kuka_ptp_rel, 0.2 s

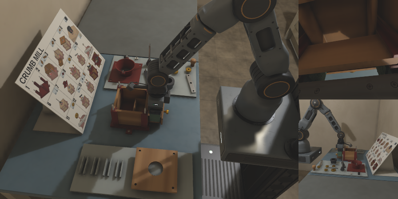R joints -6 24 123 0 33 6, 430 42 46, -1 0 -100, 0 -100 0, 82. Torso joints 520. Base. Camera 399 614 782, 7 -64 -77, -99 -12 2

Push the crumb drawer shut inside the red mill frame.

PTP_REL {A1 0.06, A2 0.79, A3 -1.33, A4 -0.01, A5 0.55, A6 -0.05}
GRIP(72.4)
